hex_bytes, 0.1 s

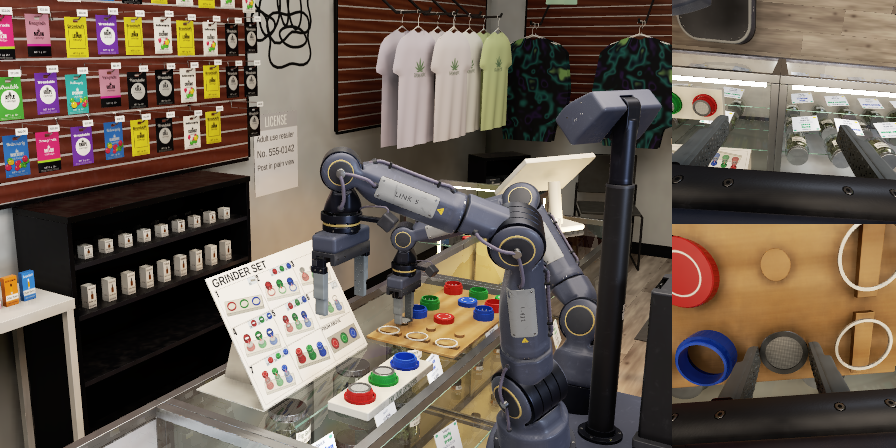R 180 717 1941, 0 100 0, -55 0 -84, 49. L 8 424 1240, 0 100 0, -55 0 -83, 110. Base. Camera 748, 0 23 97, 100 0 0

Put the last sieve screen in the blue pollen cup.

7FF8057DE80080080092E800800800800800800000800800800
